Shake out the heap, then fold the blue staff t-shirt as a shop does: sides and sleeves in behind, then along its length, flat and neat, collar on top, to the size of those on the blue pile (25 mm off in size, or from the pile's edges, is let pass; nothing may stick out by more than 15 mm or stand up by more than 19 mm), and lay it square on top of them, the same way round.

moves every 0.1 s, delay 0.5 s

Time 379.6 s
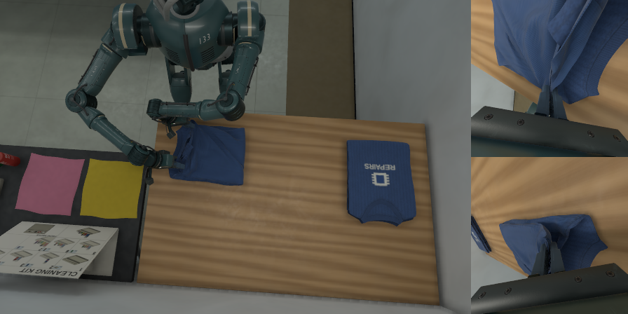C577 R443797308558582496419558506007e356746361 L453798352551586496414551506004e495726347

hold
hold
hold
hold
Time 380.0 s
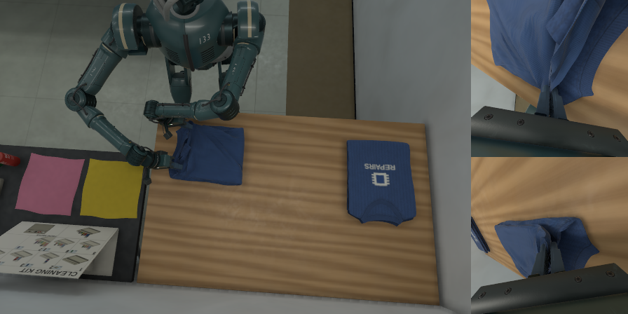C577 R441800309559581495419559505007e355748363 L450801353553585496415553507004e491729349

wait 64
R499502499 L499502500
R498505498 L498504499
R498507498 L497506498
R497509498 L496508498
R497508497 L496507499
R498505498 L497505499
R499502499 L499503499
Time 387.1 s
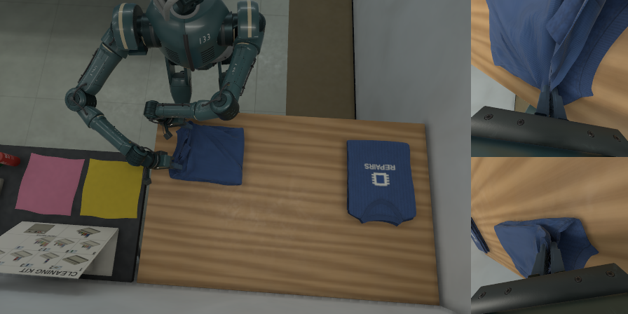C577 R440801308558581495419559505007e355748363 L450801353553585496415553506004e491729349

hold
hold
hold
hold
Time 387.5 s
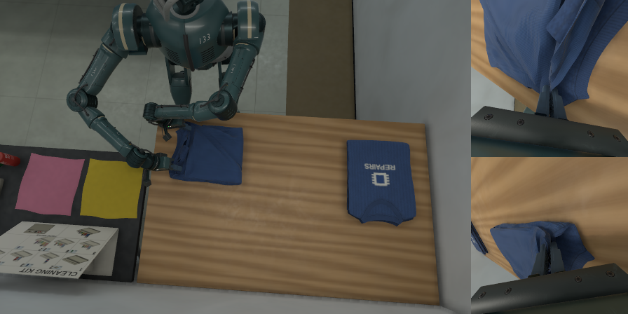C577 R439804307558581496419559505007e355749363 L449804352553585496415553507004e490731349

hold
R500500500500500500511 L500500500500499500512
hold
L500500500500500500500
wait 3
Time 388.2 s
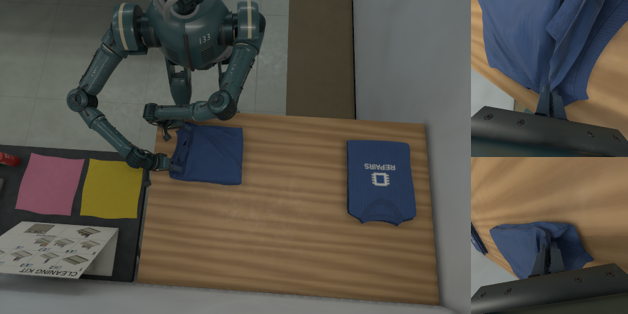C577 R439805307558581496419559505007e355749363 L448805352553585496415553507004e489731350

hold
hold
R497499500500500501500 L497498500500500501500
R493497500501500503500 L494496500500500503500
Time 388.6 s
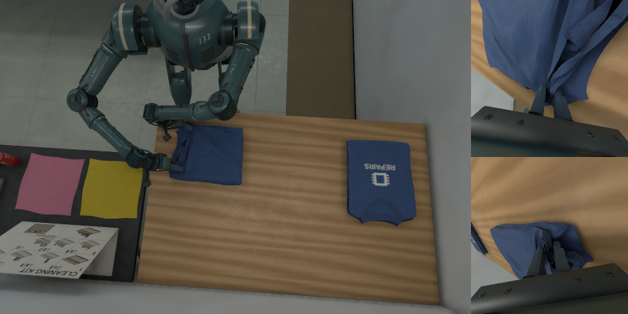C577 R439805307558581495419559505018e355749363 L448805352553585496415553506016e489731350

R489494501501500506500 L490494501500500504500
R487491501500500508500 L487492501500500506500
R485489501500500509500 L485489501500500508500e502490499
R485489501501500510500 L486488501501500509500
R488490501501500511500 L488490502501500509500
R492492500501500513500 L491491501501500511500
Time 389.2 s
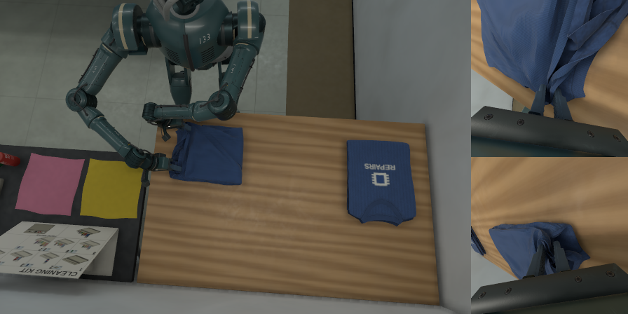C577 R438804307557582496418557506018e355749363 L447804352551586496414551506016e489731349

R494493500501500514500 L493492501501500513500
R495493500501500515500 L494493501501500513500
R496495501501500513500 L495496501501500511500
R497497500501500510500 L497498501500500508500
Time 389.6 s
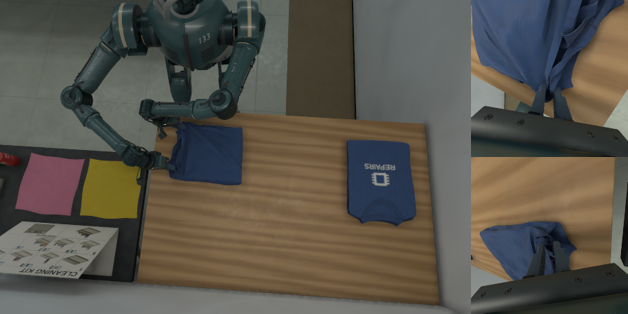C577 R431800308546589497411546506018e354743362 L441800352542591497409542507016e490728349

L499499501500500504500
hold
hold
hold
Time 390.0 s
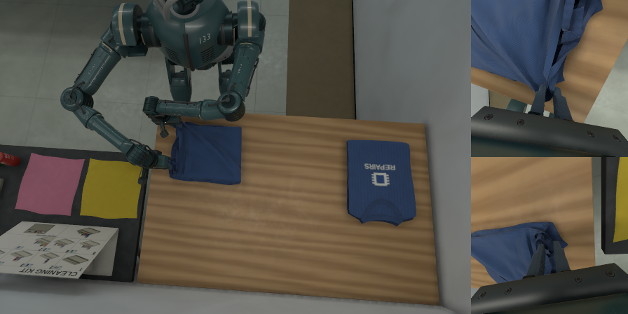C577 R428796308524597498403524506018e357738358 L438796353523597498403523507016e497727347

hold
hold
hold
hold
hold
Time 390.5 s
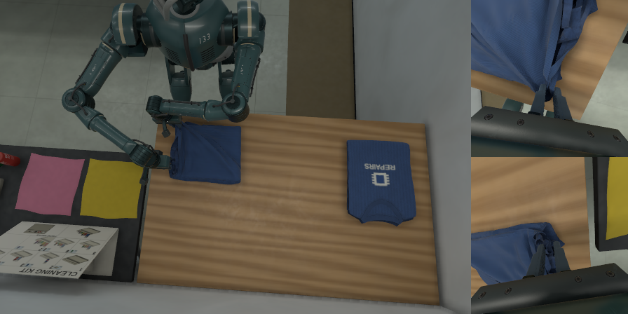C577 R428796308518598499402518507018e360736356 L437796353518598499402518507016e501727346

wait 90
L500500500500500500492
L500500500500500500492
L500500500500500500494
hold
hold
hold
hold
L499500500500500500490
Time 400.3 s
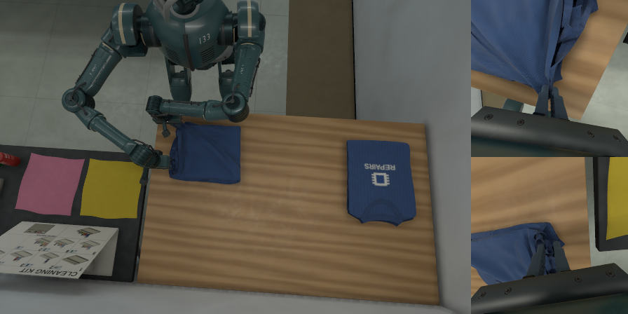C577 R428796308518598499402518507018e360736356 L437796353518598498402518507007e501727346

hold
hold
hold
hold
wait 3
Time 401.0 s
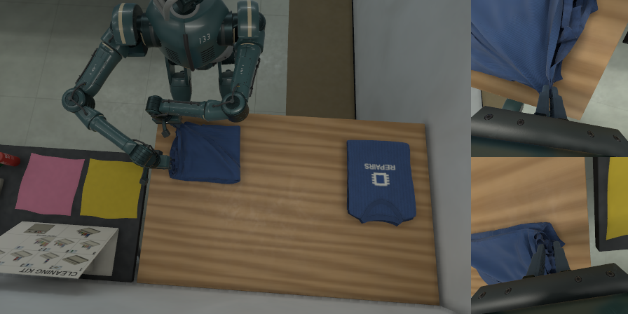C577 R428796308518598499402518507018e360736356 L437796353518598498402518507004e500727346

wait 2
L504500499500500499500
L508500498500500497500
L512500497500500495500
L515501496500499494500
L516502496499499493500
L515503496499500492500
L514507497500501491500
L513510497500500490500
L510512498499500490500
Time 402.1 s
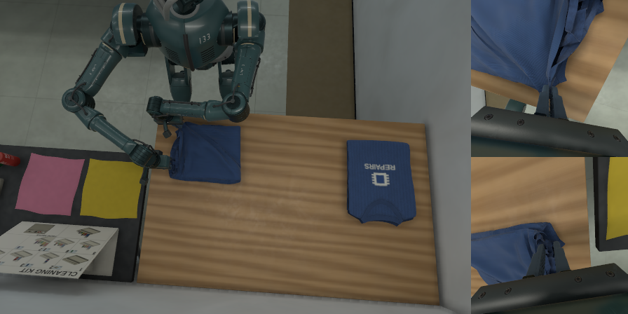C577 R428796308518598499402518507018e360736356 L440796352522598498403522507004e501727346

L504511500499500492500
L498511502499500493500
L494510503500500493500
L492508503500500494500
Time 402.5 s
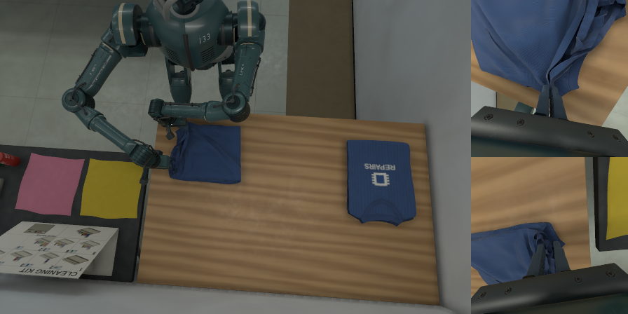C577 R428796308518598499402518507018e360736356 L447797351532595498406533507004e501727346

L493506502499500496500
hold
L499501501
hold
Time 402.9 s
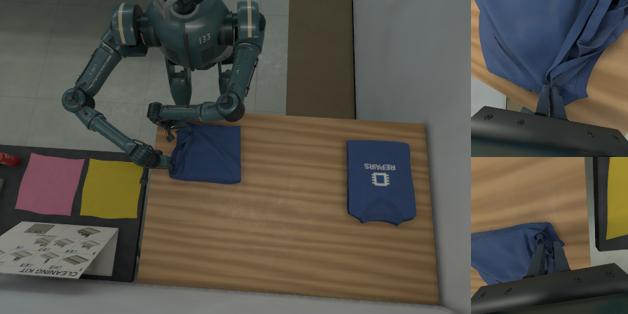C577 R428796308518598499402518507018e360736356 L449802350544590497411544506004e495729347

L499500500
hold
hold
hold
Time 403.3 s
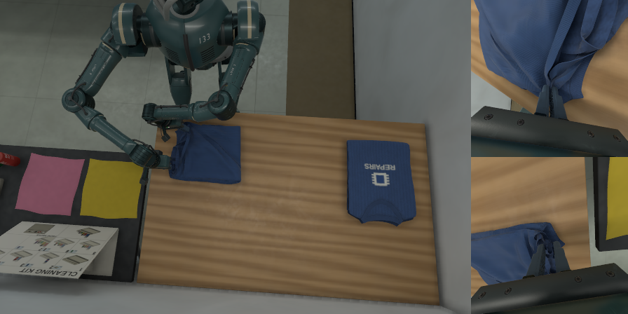C577 R428796308518598499402518507018e360736356 L446805351550587496414550506004e489732350

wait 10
R500500500500500500540
R501500501500500501540
R503501502500500501540
R505503502500500500540
R506504502500500500540e504498497
R507504502500500501534 Le499498500
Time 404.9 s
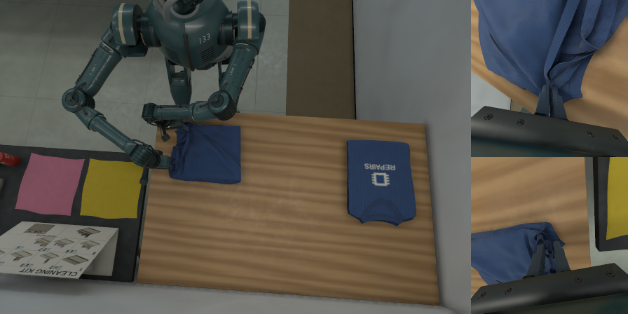C577 R428796308518598499402518507018e360736356 L446805351550587496413550506004e489732350

R507503503
R505503503
R503503501
hold
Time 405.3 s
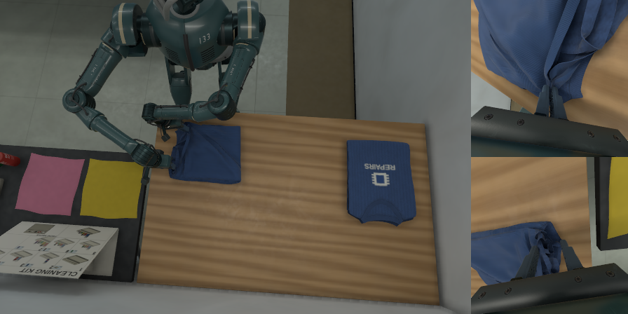C577 R429796309517599499402517507048e361736355 L446805351550587496413550506004e489732350

hold
hold
hold
hold
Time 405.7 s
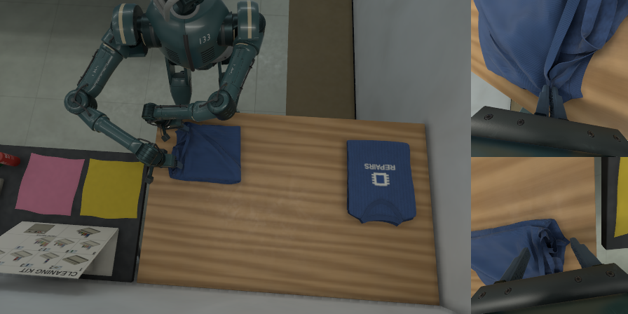C577 R431798310516599499402516507082e362736354 L446805351550587496413550506004e489731350

R501503501
R501506501
R501510501500500501500
R501512501
R502513501
R501513501
R501511501
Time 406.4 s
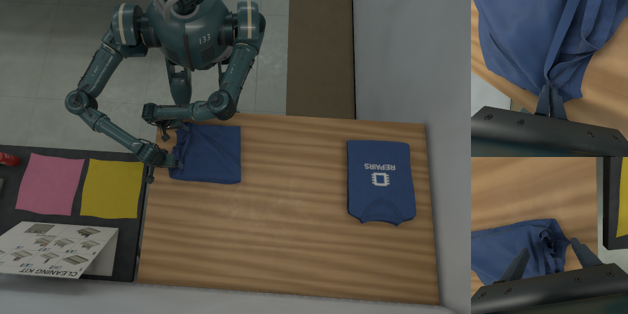C577 R432798310516599499402516507082e363736354 L446805351550587496413550506004e489731350

R501508500
hold
hold
hold
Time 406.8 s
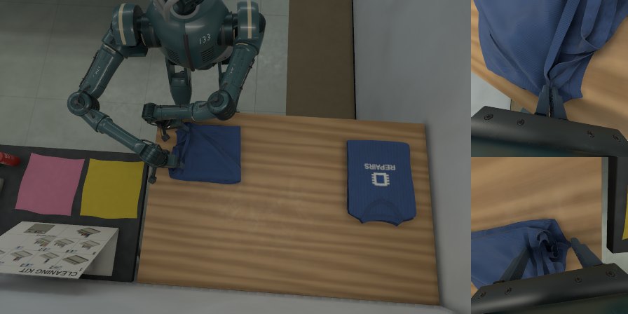C577 R432803310515599499401515507082e364738354 L446805351550587496413550506004e489731350

hold
hold
hold
hold
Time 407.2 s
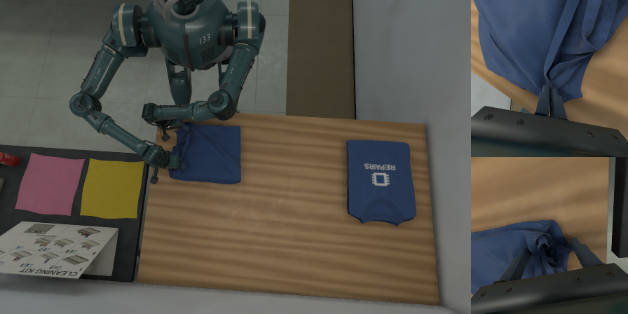C577 R433807310515599499401515507082e364740354 L446805351550587496413550506004e489731350

hold
R500500501500500500460
R500500502500500500460
R500501503500500500460
R500501503500500500460
R501501502500500500490
R501501501500500500490
R502501500500500500490
R503501500500500500490
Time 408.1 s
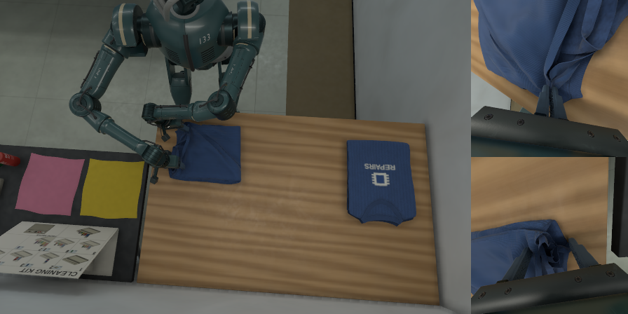C577 R433807311515599499401516507070e364740354 L446805351550587496413550506004e489731350

R502501500500500500490
R501501500500500500490
R501500500500500500490
R501500500500500500490
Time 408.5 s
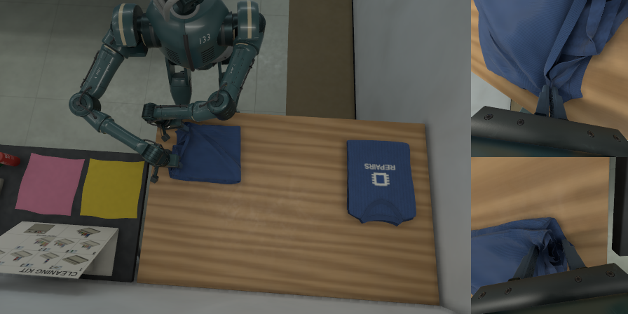C577 R433807312515599499401516507048e364740354 L446805351550587496413550506004e489731350

R500500500500500500490
R500500500500500500490
R500500500500500500490
R500500500500500500493
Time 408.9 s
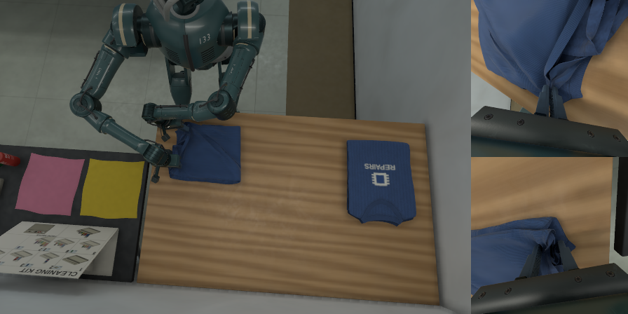C577 R434808312516599499401516507034e365740354 L446805351550587496413550506004e489731350

R500500500500500500493
R499500500500500500495
R499501500500500500495
hold
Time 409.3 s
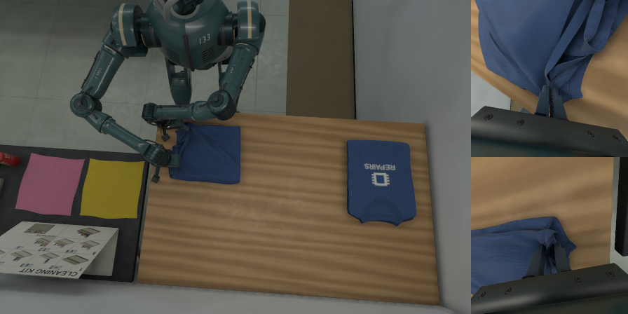C577 R434808312516599499401516507015e365740354 L446805351550587496413550506004e489731350

hold
hold
hold
hold
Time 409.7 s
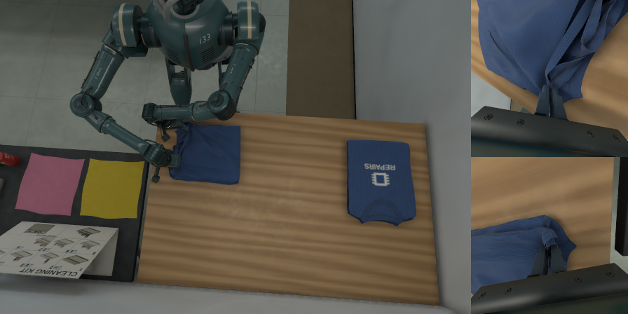C577 R434808312516599499401516507008e365740354 L446805351550587496413550506004e489731350

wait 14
R501498500500500499500 L501498500
R503495499501500498500 L502495500500500501500
R506491499501500496500 L503491500499500503500
R508488499501500495500 L503489500498500504500
R509486499501500494500 L503488500498500503500
R508486499502500494500 L503488500499500503500
R508487498502501494500 L504488499499500503500
